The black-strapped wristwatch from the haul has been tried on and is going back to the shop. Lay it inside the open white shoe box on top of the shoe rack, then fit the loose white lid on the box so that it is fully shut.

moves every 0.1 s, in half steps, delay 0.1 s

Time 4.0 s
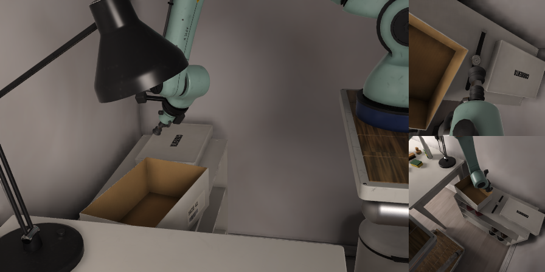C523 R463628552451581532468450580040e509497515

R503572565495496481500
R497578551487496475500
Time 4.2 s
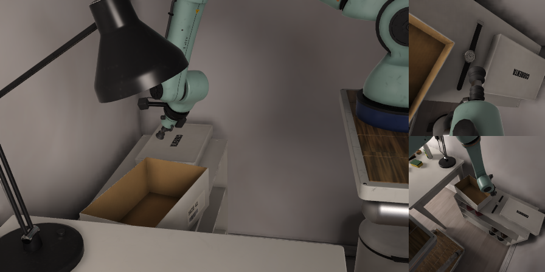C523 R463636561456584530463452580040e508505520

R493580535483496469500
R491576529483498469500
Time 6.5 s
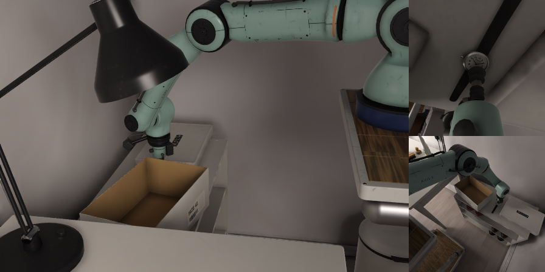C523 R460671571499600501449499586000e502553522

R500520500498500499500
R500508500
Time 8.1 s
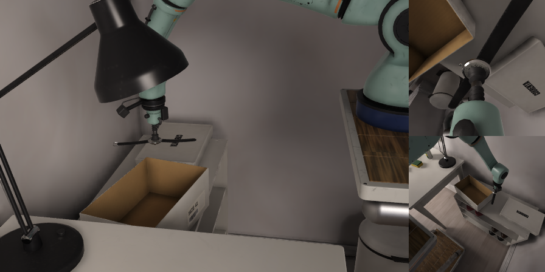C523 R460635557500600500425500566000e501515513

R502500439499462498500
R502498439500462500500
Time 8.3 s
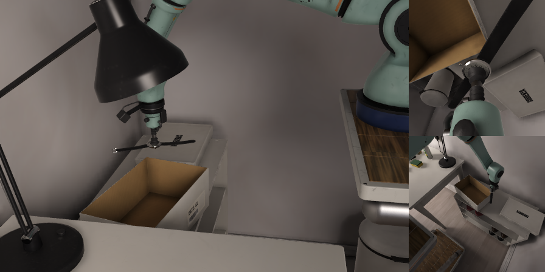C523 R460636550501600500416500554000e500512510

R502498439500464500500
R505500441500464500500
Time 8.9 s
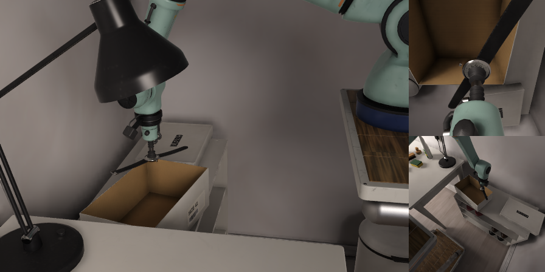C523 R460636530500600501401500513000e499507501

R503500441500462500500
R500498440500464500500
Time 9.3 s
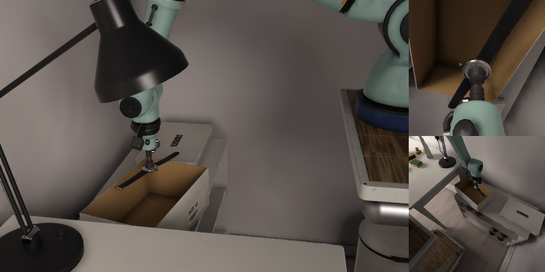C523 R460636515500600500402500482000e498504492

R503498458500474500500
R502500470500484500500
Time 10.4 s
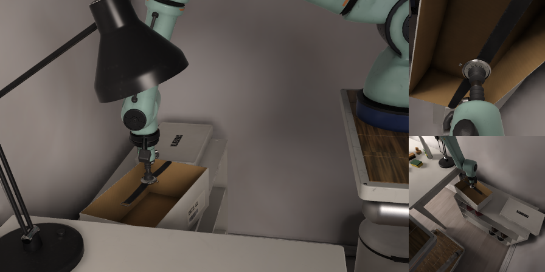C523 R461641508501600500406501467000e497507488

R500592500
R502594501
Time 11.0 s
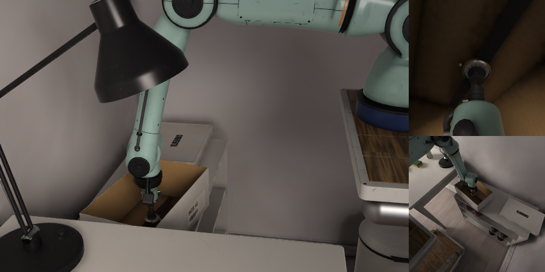C523 R461670508501600500406501467000e491534488

R500510500
hold
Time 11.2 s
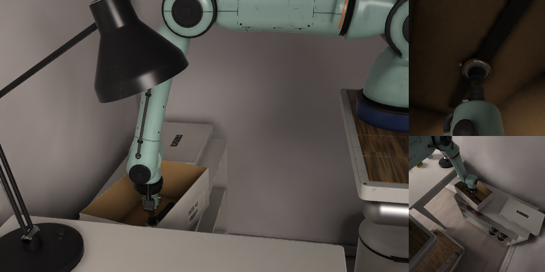C523 R461672508500600500406501467000e491535488

hold
R502500499500500500530
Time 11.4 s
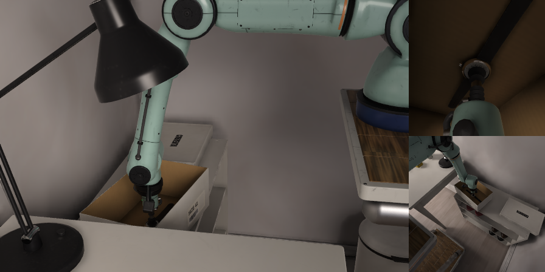C523 R461672508500600500406500467000e491536489

hold
R502498499
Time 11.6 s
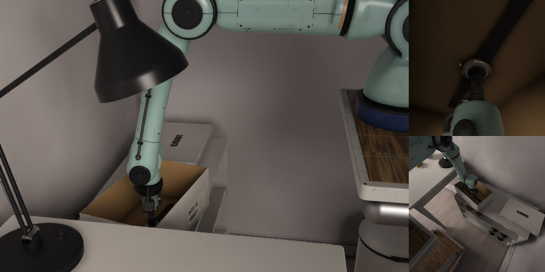C523 R461672508500600500406500467000e491536489

hold
hold
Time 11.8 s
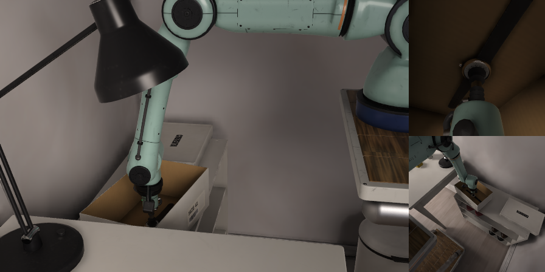C523 R461672508500600500406500467040e491536489

hold
R502494499
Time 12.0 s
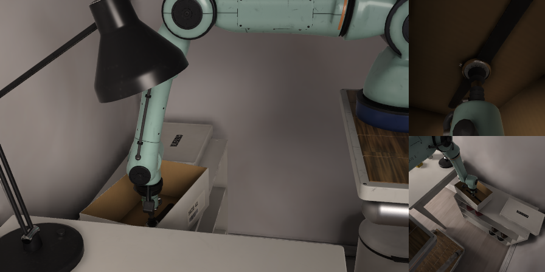C523 R461672508500600500406501467040e491536489

R502480499
R500462500
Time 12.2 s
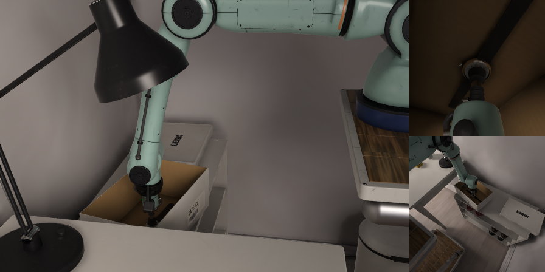C523 R461672508500600500406501467040e491535489

R500434500
R502410499
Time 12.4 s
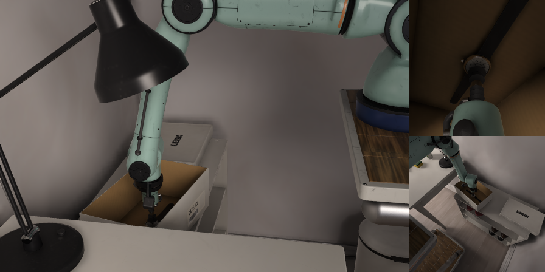C523 R461668508500600500406500467040e491532488

R502396499
R501394504501502502500e524404506
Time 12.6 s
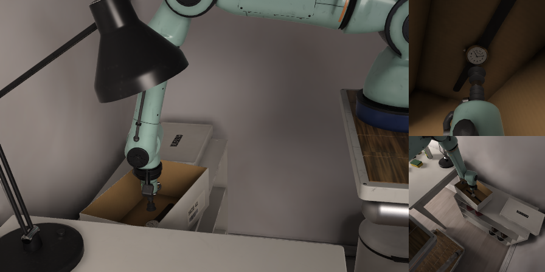C523 R461659508500600500406500467040e492522488

R503398518505506509500
R506410536509510516500
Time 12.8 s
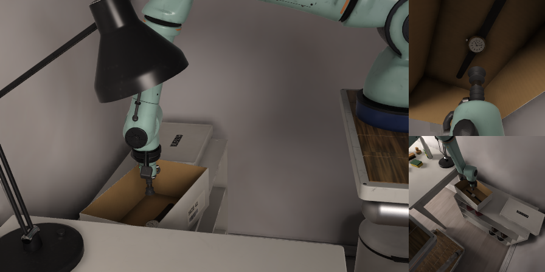C523 R461647508499600501405500468040e495512488

R507440550510512522500
R508470560512516528500
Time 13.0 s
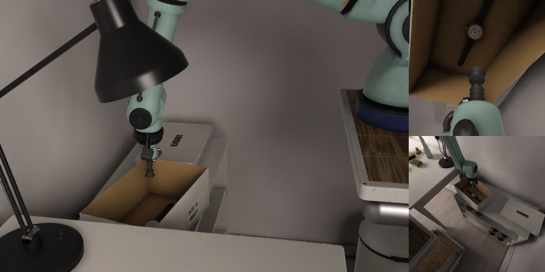C523 R461637512493600504404495471040e498502487

R509486564512518530500
R510492566511516532500
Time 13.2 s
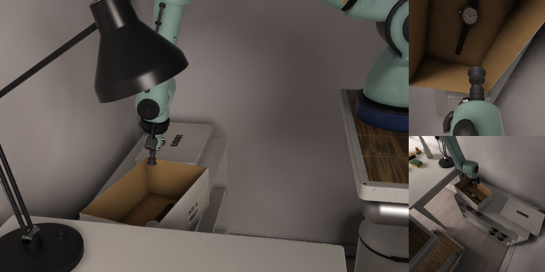C523 R462633521481598511404483478040e499499487

R510494566511516532500
R511494570511518532500
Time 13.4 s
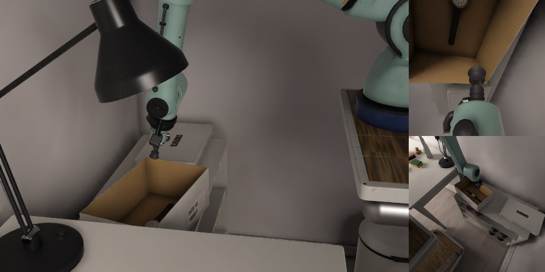C523 R463633526472595515405475482040e499499489

R511498578507520531500
R512502590504524528500e504522561
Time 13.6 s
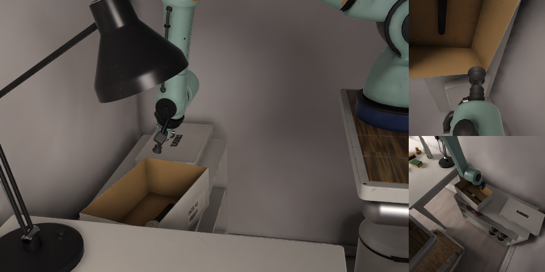C523 R464632536460589522408462489040e500501496

R514506598502526522500
R515510602499528519500
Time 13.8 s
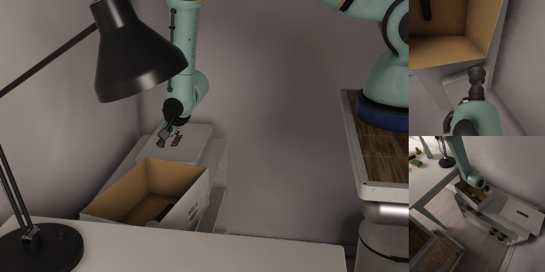C523 R466633544455585526411455495040e500503499

R516514605497530513500
R514514606494530510500
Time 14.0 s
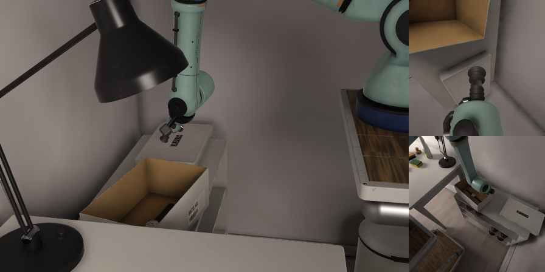C523 R467634556452582531415448504040e502506507

R514516604494530508500
R514516604493530506500
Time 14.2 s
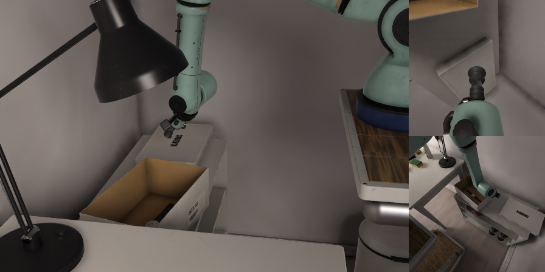C523 R469636568453581535418445515040e504509516

R515520602490528503500
R515524600487526499500
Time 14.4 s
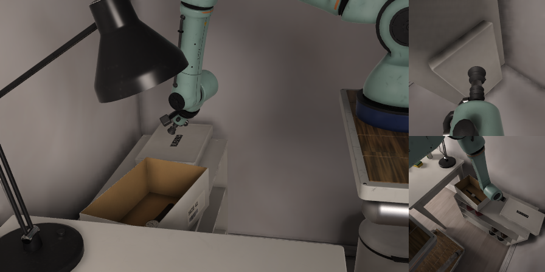C523 R470638580455581538421444526040e507513523

R513534592483524492500
R513542584479520485500
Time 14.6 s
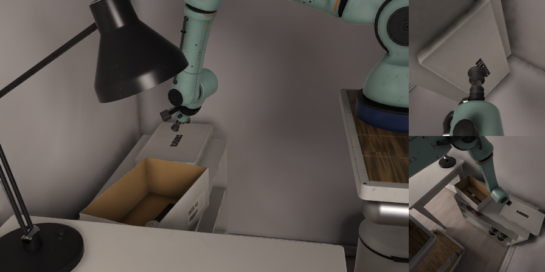C523 R472641591459583538425446537040e510517531

R509542570476514482500
R508540558476512480500
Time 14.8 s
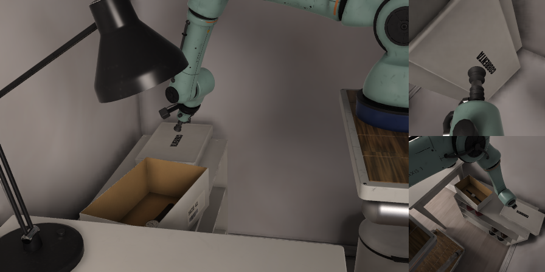C523 R474648603469589533425456549040e514528540

R507530542483508484500
R507518525489506489500e517542524
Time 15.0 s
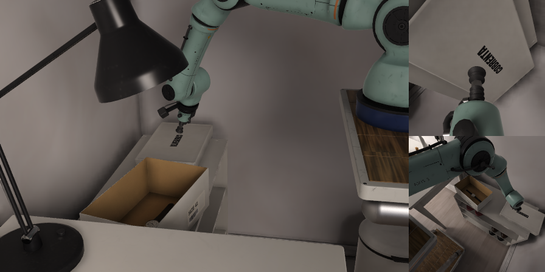C523 R474651608475593527424464555040e516533542

R503506512
hold
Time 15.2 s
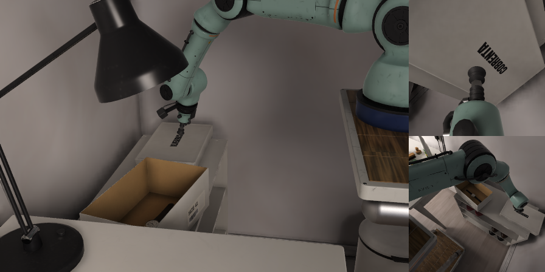C523 R475654611480595523424470558040e518537544

R499496498500500500500
hold
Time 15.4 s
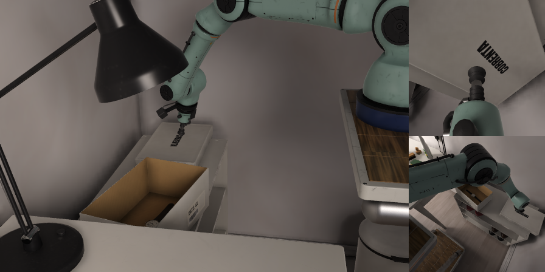C523 R475654611481596522424471559040e518538545

R501498498
hold
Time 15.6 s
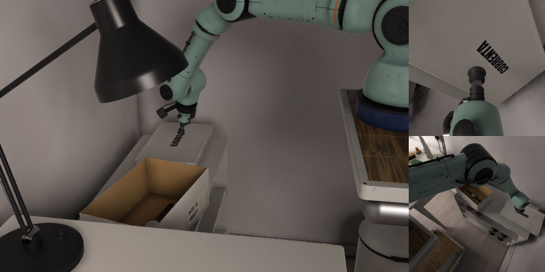C523 R475654611481596522424471559040e518538545

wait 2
R501496496
hold
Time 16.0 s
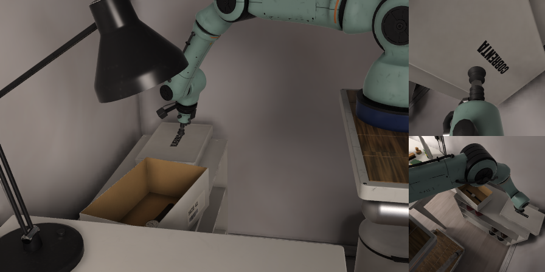C523 R475654611481596522424471559040e518538545

hold
hold
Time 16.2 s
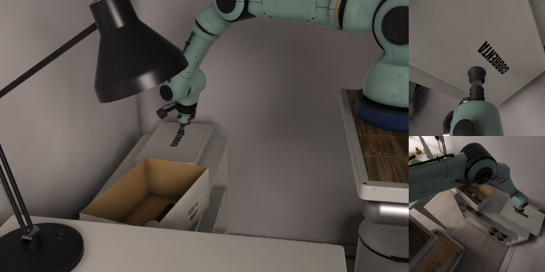C523 R475654611481596522424471559040e518538545

R501506502497500497500
R501516504492500492460
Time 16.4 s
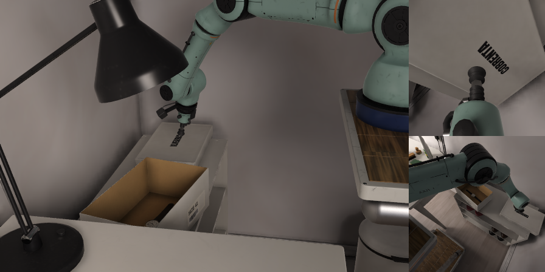C523 R475655611482596521424473559040e518539545

R502526506487500489500
R503534510486500487500
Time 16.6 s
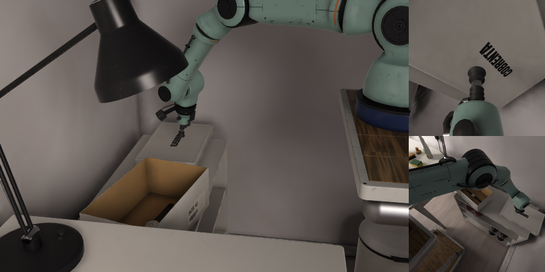C523 R475658612486598516423479560000e520545546

R503538510489500489500
R500536506492500492500
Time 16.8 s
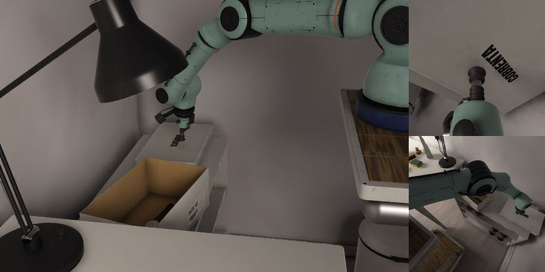C523 R475663613491599512422486561000e521555547

R501528504
R502516501
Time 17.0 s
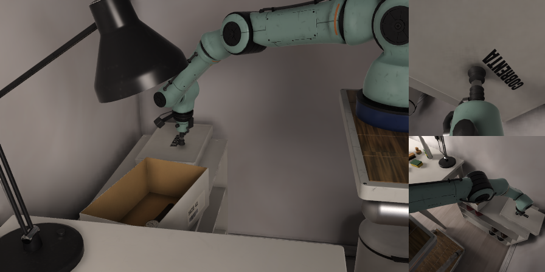C523 R475666614493599510422488561000e522559547

R502506499
hold
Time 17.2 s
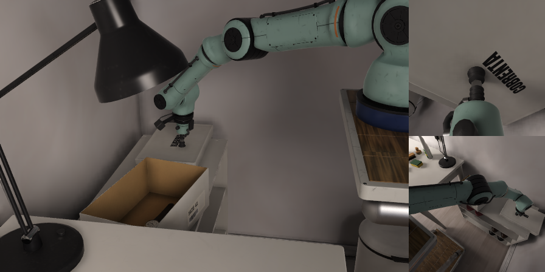C523 R475667614492599510422488562000e523563546

hold
R499484498
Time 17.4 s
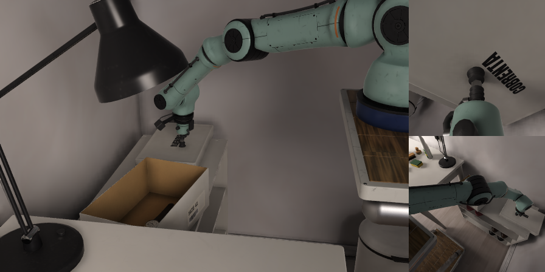C523 R475667614492599509422488562000e523564546

R499464496
R498436484500500500500
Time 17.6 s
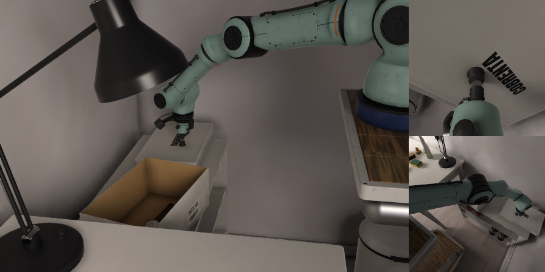C523 R475664614492599510422488561000e522558547

R499416467
R498406455499502496500
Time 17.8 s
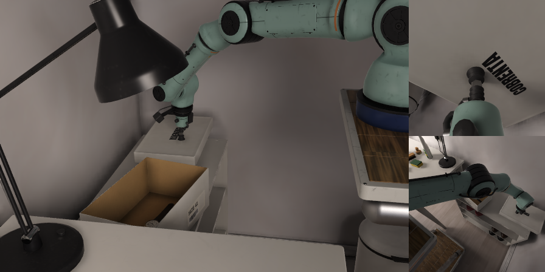C523 R474655610492599509422488562000e520545546

R495408443
R494414433497502497500
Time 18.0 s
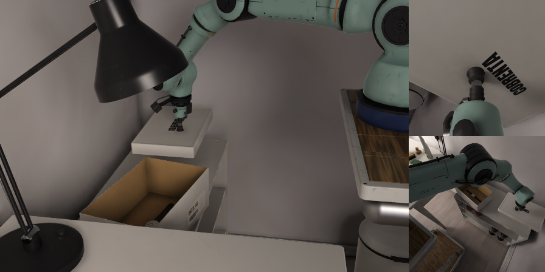C523 R474647606494599509422489562000e518538545

R496424424497504497500
R495444412
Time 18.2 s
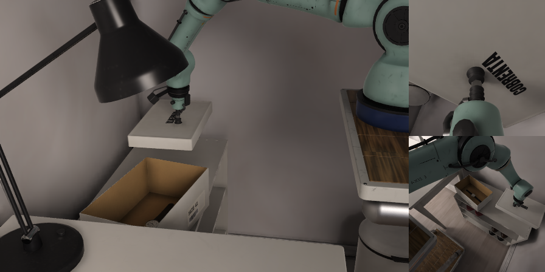C523 R473638598495600508423491563000e516526541

R492462401499504498500
R490480395499506498500e475448438
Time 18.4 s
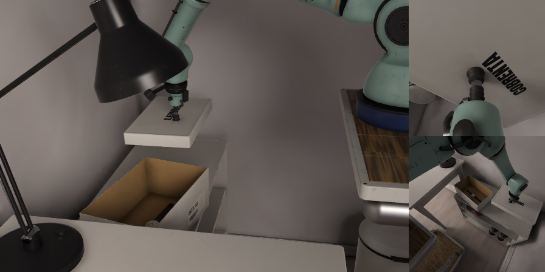C523 R472633588495600508424491564000e513516535

R492492394500506500500e475460438
R492496394498506501500
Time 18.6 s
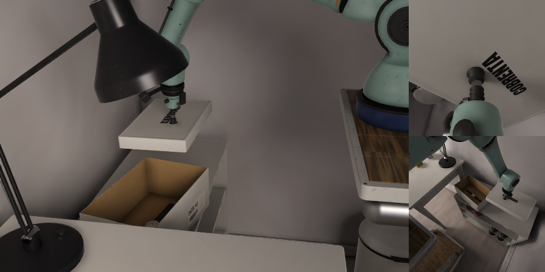C523 R471632576496600508425492566000e510510527

R491498392498506501500
R491498392500506500500
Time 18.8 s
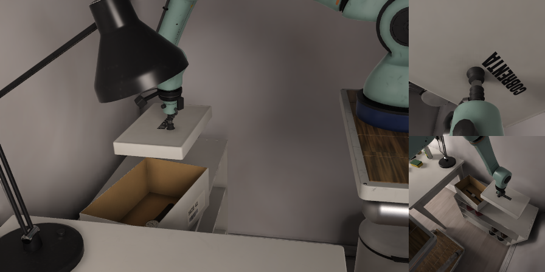C523 R470631565496600507427492568000e507507520

R491498392500506500500
R491498392500506500500
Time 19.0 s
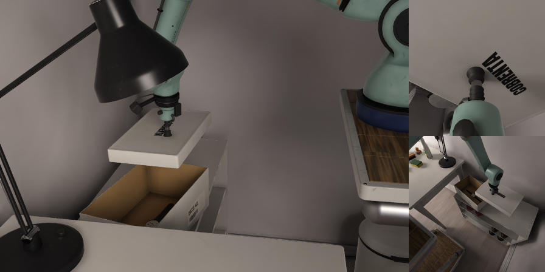C523 R469631553496600507429492570000e504504511

R491498392501506502500
R491498392501506502500
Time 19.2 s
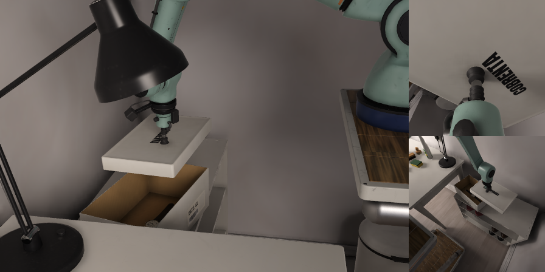C523 R467632538496600507431492572000e500502498

R493500392500506500500
R494502394500506500500
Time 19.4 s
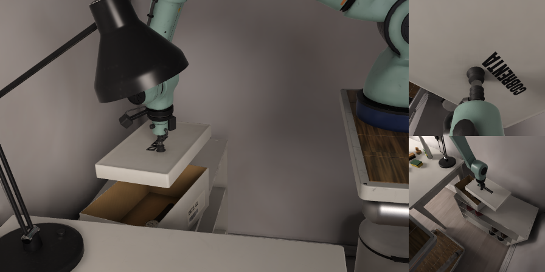C523 R466632528496600508432492573000e500501493

R492504394500504500500
R492508396500504500500
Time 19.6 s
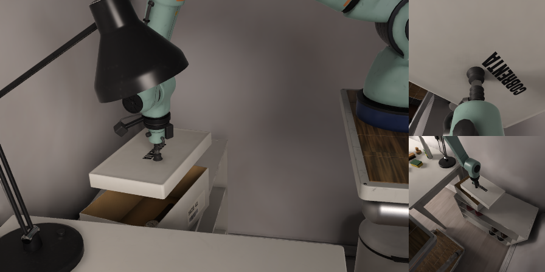C523 R465632514496600508434492574000e498501478

R493510407500506500500e499506430
R495506427
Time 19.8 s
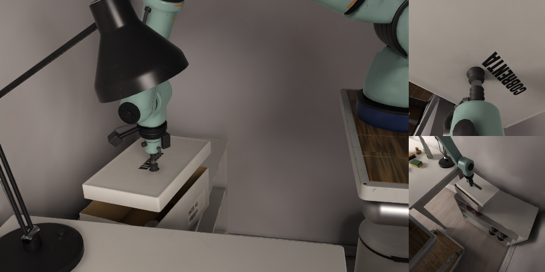C523 R464633505496600508435492576000e498501473

R497504451501502502500
R499502475
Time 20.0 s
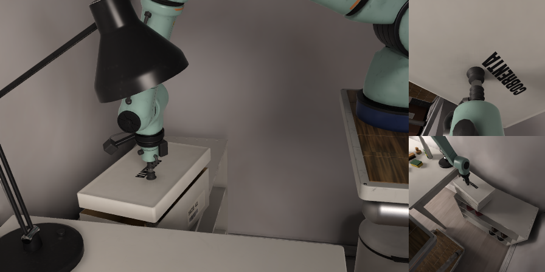C523 R463634498497600508436492576000e498502467

R500498494
hold
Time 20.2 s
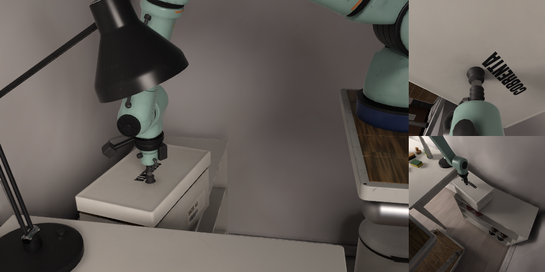C523 R463635496496600508436491577000e498502464

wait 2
R502498499
R502498501
hold
